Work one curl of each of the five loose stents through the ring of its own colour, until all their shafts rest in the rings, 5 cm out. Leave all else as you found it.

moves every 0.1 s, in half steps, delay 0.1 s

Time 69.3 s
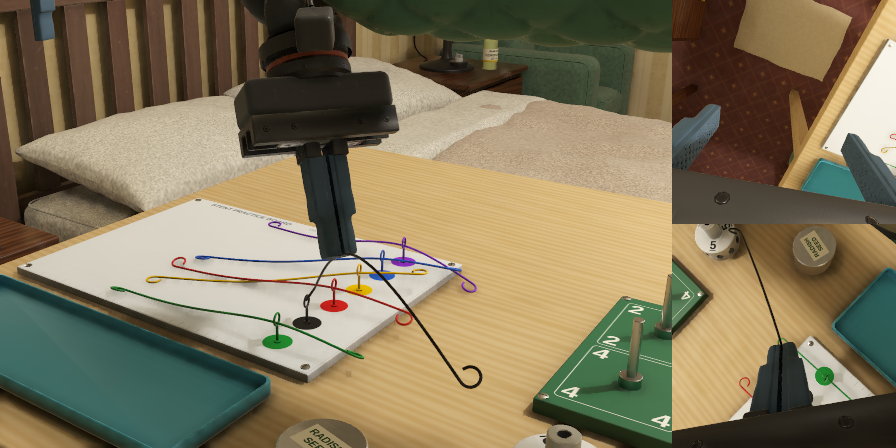C521 R501560391517588455407499463001e592509338 L412533478500600500591500458110e317497395

R478502479502506499500
R476508476500518500500
R473512475500534500500e500510503
R468514479498548501500e504510499
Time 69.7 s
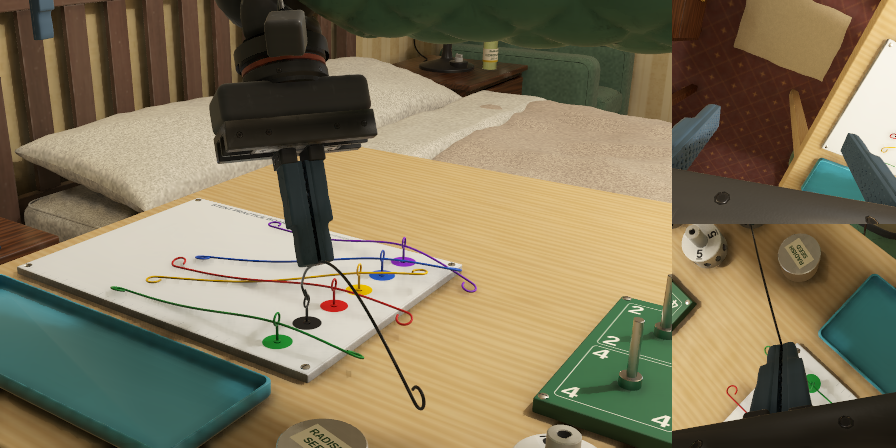C521 R497561387515588454405500469001e591509339 L411532478500600500591500458110e317497395

R467508488500560500500e508512497
R468504498500568500500e511508491
R462498507501580502500e516508488
R458496515501592502500e521504481
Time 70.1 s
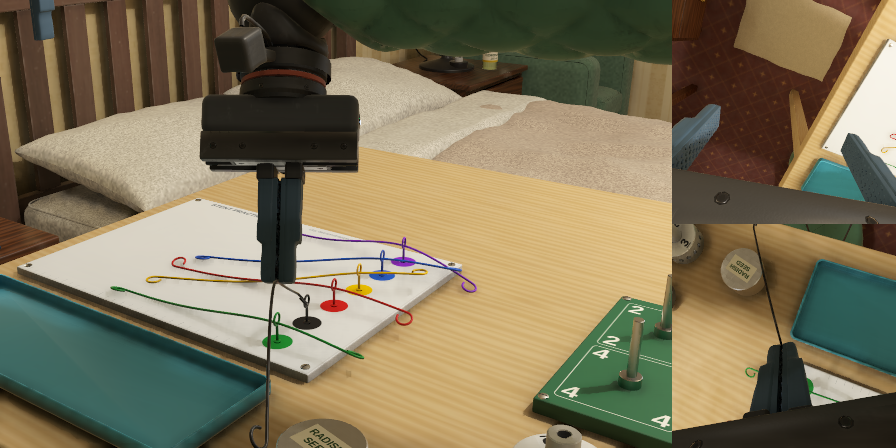C521 R490563386495588452401501512001e594509337 L411533478500600500591500458110e317496395

R458496521501596502500e521496478
R461498528500600503500e523492474
R463496537501600502500e520488477
R466498544500600500500e514478479
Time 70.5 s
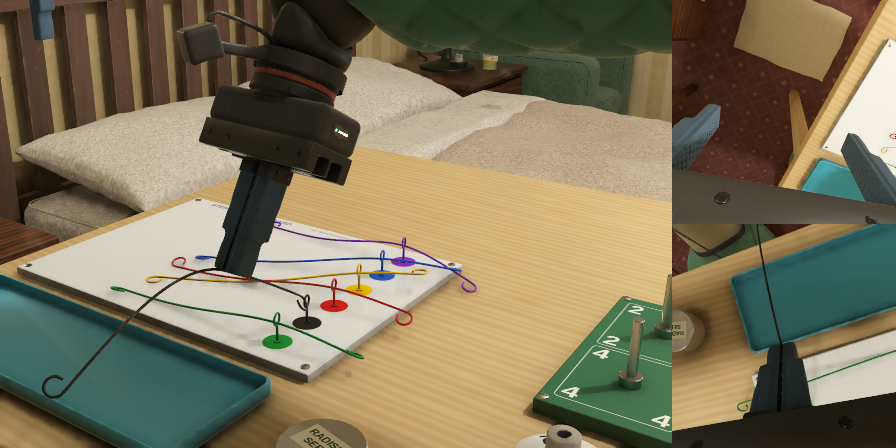C521 R481563391465587466431500572001e599507332 L411532478500600500591500458110e317497395

R472498552501600502500e506468482
R482498558501598502500e499452483
R493498559503594500500e492444486
R501500553502582499500e482442494
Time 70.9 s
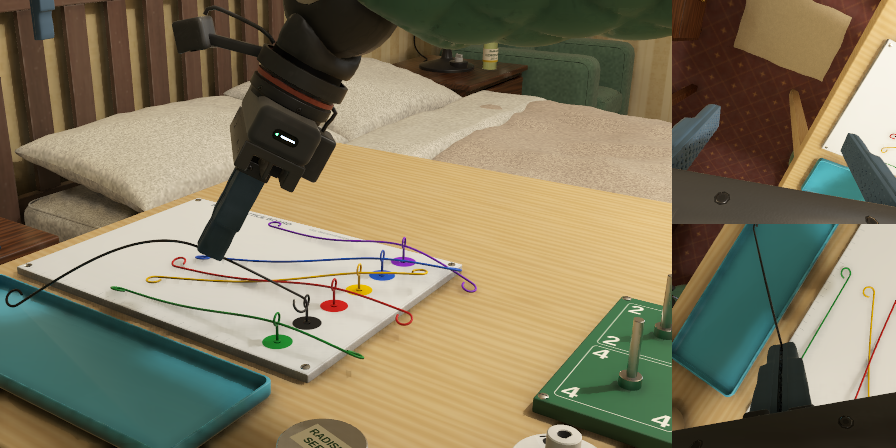C521 R476564402452588496493501600001e601499327 L411533478500600500591500458110e317496395

R506500543500570497500e475436497
R509502534501554494500
R509510521496538485500
R507520512490526475500
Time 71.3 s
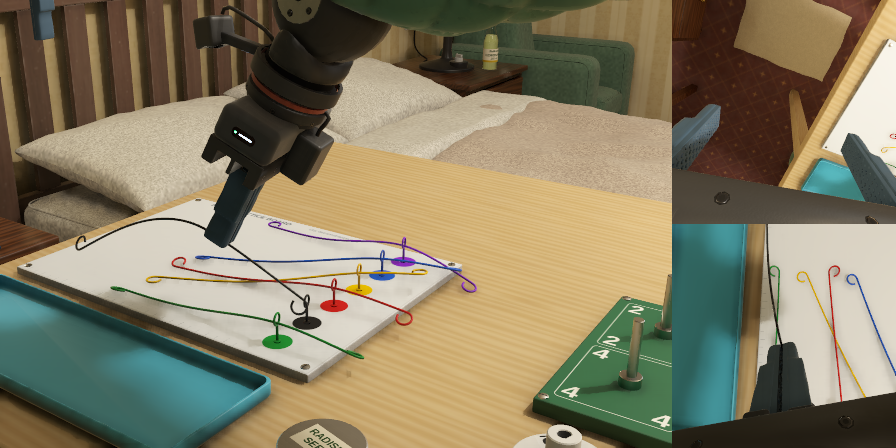C521 R477565411458589517538500593001e597485324 L411533478500600500591500458110e317497395

R508528507486514466500e426454545
R511532501483504462500e422464549
R524532491481500464500e434476542
R537528486482500468500e451486531
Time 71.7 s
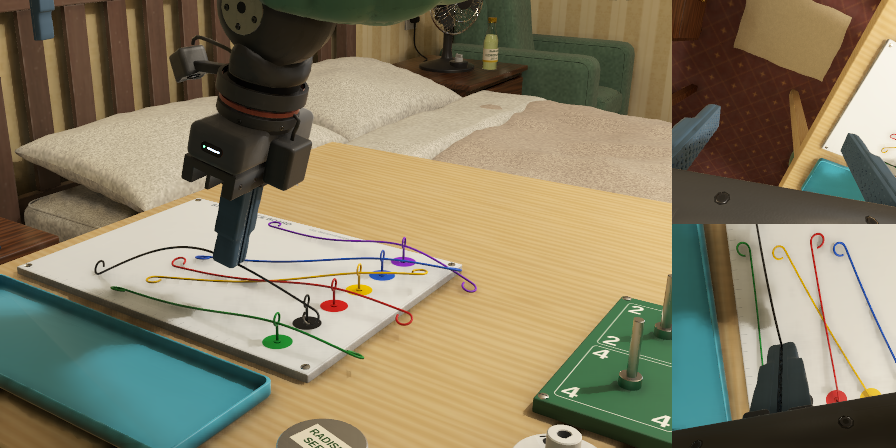C521 R479571413481598510546500589001e584474331 L411533478500600500591500458110e317496395

R547522478487500474500e472490517
R550518473491500479500e488496507
R544508475494500487500 L502496496
R534504481497500492500
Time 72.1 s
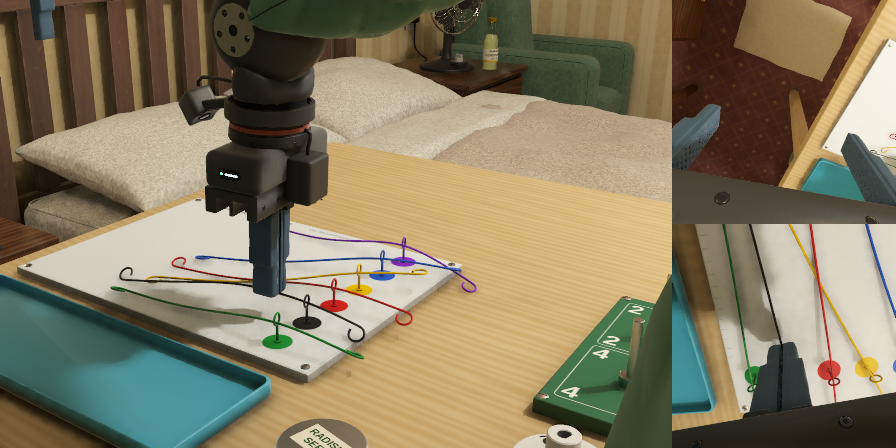C521 R488576408498600501546500589001e578470332 L411532478500600500591500458110e317496395

R518498491
R506498495499500498500
L500496497
hold
